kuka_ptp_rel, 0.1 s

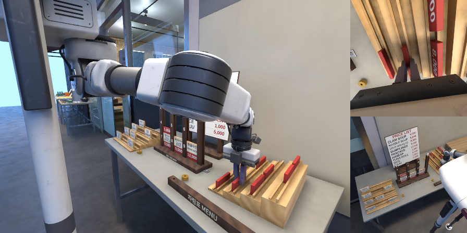R joints 85 87 -108 108 -99 74 18, 633 -242 58, 1 -1 -100, 12 -99 1, 9. Torso joints 655. Base. Camera 131 -537 391, 59 79 -18, 80 -60 -1

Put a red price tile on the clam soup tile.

PTP_REL {A1 0.20, A2 0.58, A3 0.63, A4 0.46, A5 0.66, A6 0.42, A7 0.03}
GRIP(0.0)
